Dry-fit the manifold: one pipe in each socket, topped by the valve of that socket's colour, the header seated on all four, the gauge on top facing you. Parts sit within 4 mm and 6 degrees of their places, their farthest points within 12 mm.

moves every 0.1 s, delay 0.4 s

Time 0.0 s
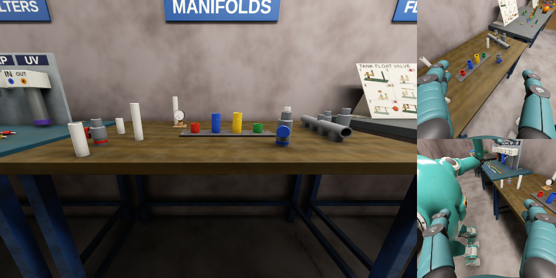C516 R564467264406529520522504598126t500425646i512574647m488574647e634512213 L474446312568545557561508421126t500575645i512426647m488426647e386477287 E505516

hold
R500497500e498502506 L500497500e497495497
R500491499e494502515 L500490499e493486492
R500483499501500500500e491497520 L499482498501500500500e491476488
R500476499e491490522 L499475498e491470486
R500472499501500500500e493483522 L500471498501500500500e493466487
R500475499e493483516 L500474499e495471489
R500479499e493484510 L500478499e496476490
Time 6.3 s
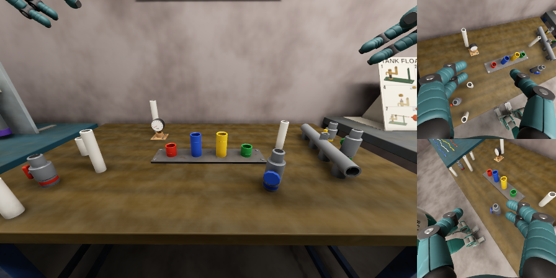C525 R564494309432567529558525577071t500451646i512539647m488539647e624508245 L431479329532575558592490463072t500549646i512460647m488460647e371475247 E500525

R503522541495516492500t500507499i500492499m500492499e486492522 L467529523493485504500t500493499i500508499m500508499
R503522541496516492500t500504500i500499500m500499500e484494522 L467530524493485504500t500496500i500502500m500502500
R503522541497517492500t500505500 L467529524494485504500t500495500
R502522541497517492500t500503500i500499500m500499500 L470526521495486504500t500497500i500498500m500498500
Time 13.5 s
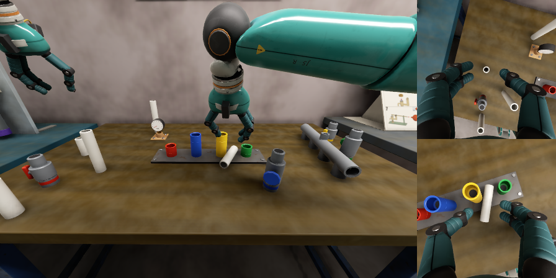C525 R517544339518588544594498466047t500467645i512531646m488532647e574499284 L393511355491590542598500521047t500533646i512469647m488469647e381480261 E500525

R500500500
hold
R500503500t500505500i500495500m500494499
R500510500
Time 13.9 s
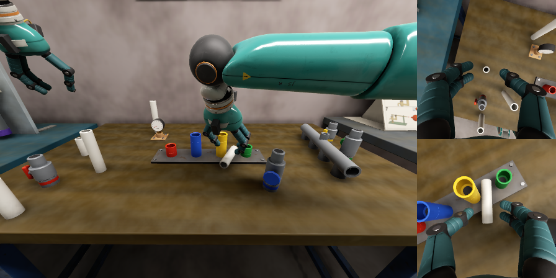C525 R517550339523586545589500455047t500468645i512531646m488532647e573500284 L393511355491590542598500520047t500533646i512469647m488469647e381480261 E500525

R500518500t500505500
R500522500t500505500i500496500m500495500
R500522501t500505500i500496500
R500517500t500505500i500496500m500496500
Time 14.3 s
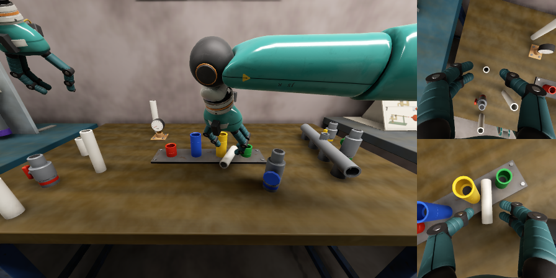C525 R517551339523587545589500455040t500471645i512528646m488528646e572501283 L393511355491590542598500520047t500533646i512469647m488469647e381480261 E500525

R500512500t500505500i500496500m500496500
Rt500505500i500496500m500496500
R500502500500501500500t500504500i500496500m500496500
R500500500t500505500i500496500m500496500
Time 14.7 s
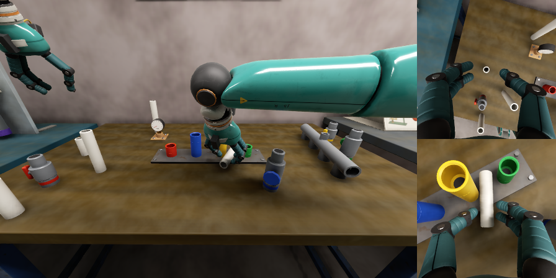C525 R517560339523587545589500455030t500477645i512524646m488523646e571504282 L393511355491590542598500521047t500533646i512469647m488469647e381480261 E500525

Rt500502500i500499500m500499500
Rt500513495i500491497m500491497
Rt500523489i500483493m500483493
Rt500527485i500479491m500478491
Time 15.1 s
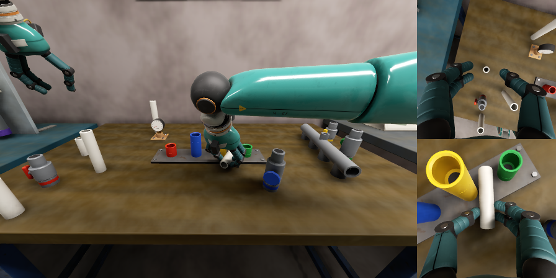C525 R517562339523586545589500455023t500481646i512520647m488520647e571505282 L393511355491590542598500521047t500533646i512469647m488469647e381480261 E500525

Rt500526486
Ri500479492m500478491
Rt500525487
R500496500
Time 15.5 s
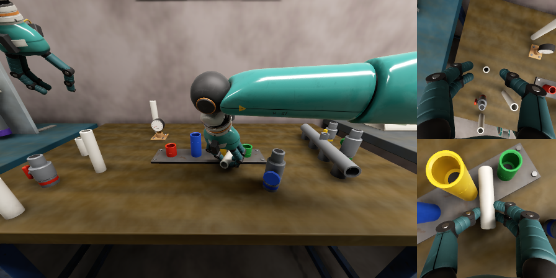C525 R517562339523586545589500455019t500483645i512519646m488519646e571505282 L393511355491590542598500521047t500533646i512469647m488469647e381480261 E500525

R500484500
R500474500
R500470500
R500471500e503480507
R500473500e503477508
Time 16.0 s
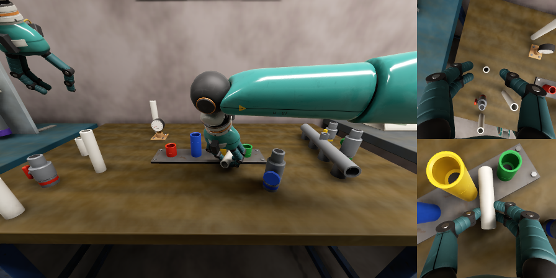C525 R517560339523586545589500455019t500484644i512519646m488519646e571504282 L393511355491590542598500520047t500533646i512469647m488469647e381480261 E500525

R500478501
R500489500
hold
hold
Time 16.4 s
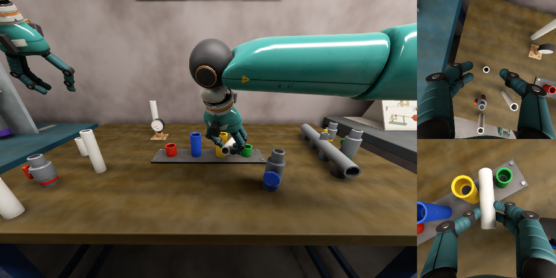C525 R516548339523586545589500455019t500484644i512519646m488519646e573495285 L393511355491590542598500520047t500533646i512469647m488469647e381480261 E500525

R500487501
R501476501501501501500
R502478501501504507500
R504488501501507513500
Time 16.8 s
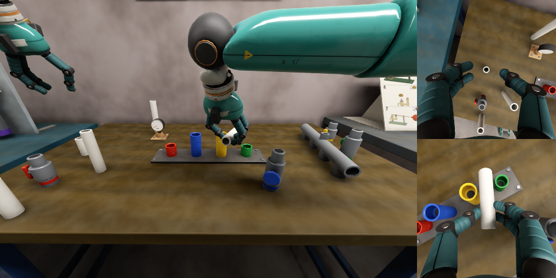C525 R516543339523587545589500455019t500484644i512519646m488519646e573494286 L393511355491590542598500520047t500533646i512469647m488469647e381480261 E500525

R506493503501508516500
R507495504501508516500
R507496504500509516500
R507496505499509516500
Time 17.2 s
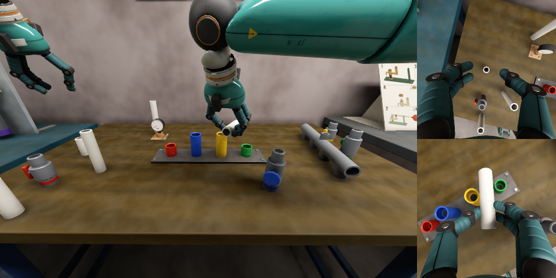C525 R517535339519587545587506451019t500484644i512519646m488519646e577491286 L393511355491590542598500521047t500533646i512469647m488469647e382480261 E500525

R507497505499508516500
R508497505498508516500
R508498504497509516500
R508498505497509516500
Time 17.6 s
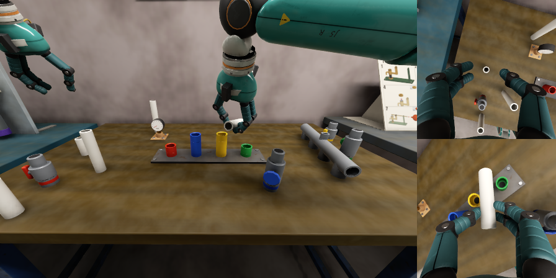C525 R519533341503590544576527440019t500484644i512519646m488519646e585494282 L393511355492590542598500520047t500533646i512469647m488469647e381480261 E500525

R507498505497509515500
R508498505496509515500
R508499505495508515500
R508499505495508515500
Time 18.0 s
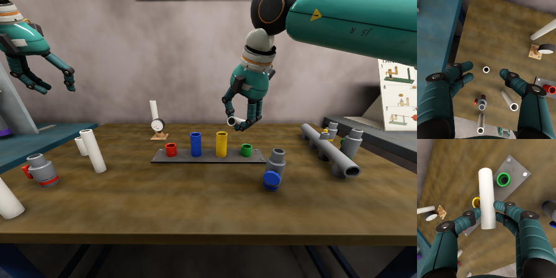C525 R522532343486590542559541431019t500484644i512519646m488519646e592498278 L393511355492590542598500520047t500533646i512469647m488469647e381480261 E500525

R508498505495508515500
R508499505494508515500
R508500505493508515500
R508499505492508515500
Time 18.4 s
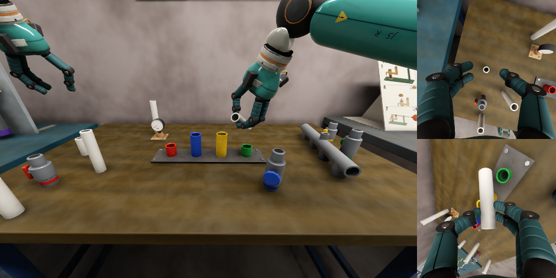C525 R525532345471588539539548421019t500484644i512519646m488519646e597502274 L393511355491590542598500520047t500533646i512469647m488469647e381480261 E500525

R508499506492507514500
R508500505492507514500
R507500505491507514500
R508501505490507514500
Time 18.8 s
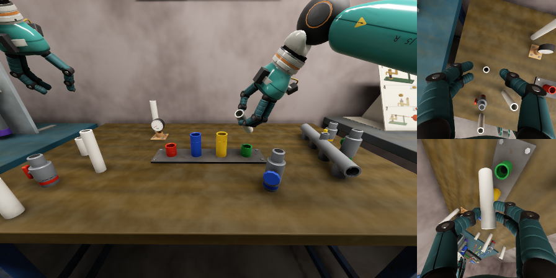C525 R528531347456583535518546413019t500484644i512519646m488519646e600506271 L393511355491590542598500520047t500533646i512469647m488469647e381480261 E500525

R508501505490506513500
R508501506490506513500
R507502506490506513500t500524488i500478491m500477490
R507504505489506513500
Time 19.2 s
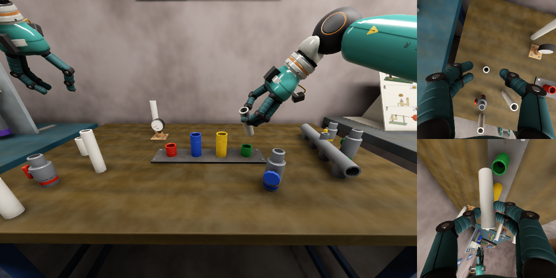C525 R531531349443576530499536407019t500484644i512519646m488519646e601509269 L393511355491590542598500520047t500533646i512469647m488469647e381480261 E500525

R506505504488505513500
R505506503488505512500
R503508502490504510500
R501509501493503508500
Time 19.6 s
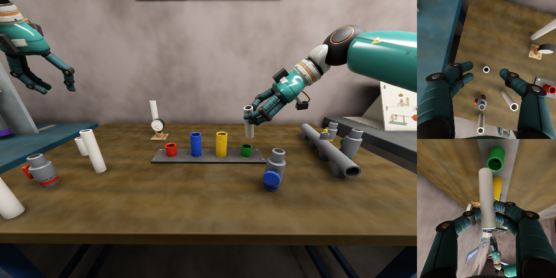C525 R534532351431568524485519403019t500484644i512519646m488519646e600511268 L393511355491590542598500520047t500533646i512469647m488469647e381480261 E500525

R500506500496501504500
hold
hold
hold
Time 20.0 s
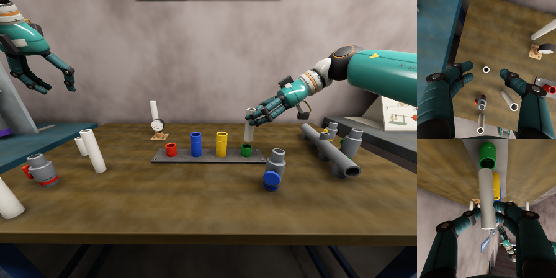C525 R536534352421559519477500403019t500484644i512519646m488519646e597513268 L393511355491590542598500521047t500533646i512469647m488469647e381480261 E500525

R500503500
R500507500500500499500
R500509500
R500508500
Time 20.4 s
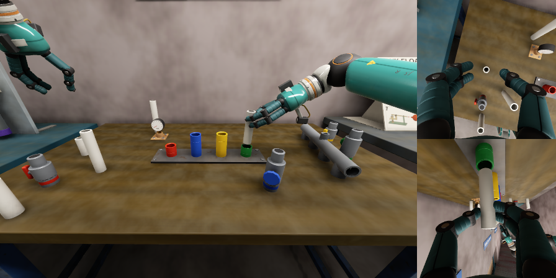C525 R536535352420557518476497403019t500484644i512519646m488519646e597513269 L393511355491590542598500520047t500533646i512469647m488469647e381480261 E500525

R500507500e496505499
R500508500
R500510500
R500511500
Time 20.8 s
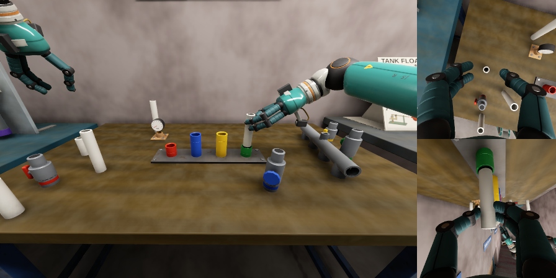C525 R536539352420558518476497403019t500484644i512519646m488519646e596514268 L393511355491590542598500521047t500533646i512469647m488469647e381480261 E500525

R501513500
R501515500
R500517500
R500517500
